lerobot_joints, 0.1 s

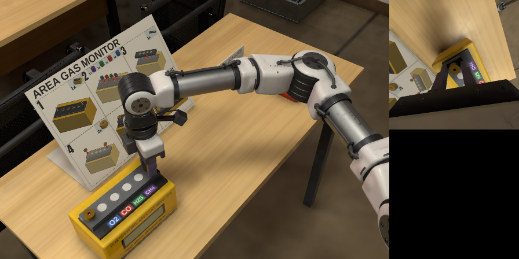R joints 36 95 -85 93 95 -94 -11, 777 102 139, 1 1 -100, -93 37 -1, 31. Torso joints 613. Base. Camera 275 502 925, 45 -51 -73, -77 -63 -4
{"j1.pos": 35.9, "j2.pos": 95.1, "j3.pos": -84.8, "j4.pos": 92.7, "j5.pos": 95.1, "j6.pos": -94.1, "j7.pos": -11.2, "grip.pos": 28, "t1.pos": 612.8, "forward.pos": 0.0, "left.pos": 0.0, "turn_left.pos": 0.0}

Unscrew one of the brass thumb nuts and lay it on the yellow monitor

{"j1.pos": 36.0, "j2.pos": 96.4, "j3.pos": -85.7, "j4.pos": 92.4, "j5.pos": 96.5, "j6.pos": -93.3, "j7.pos": 12.0, "grip.pos": 28, "t1.pos": 610.0, "forward.pos": 0.0, "left.pos": 0.1, "turn_left.pos": 0.0}
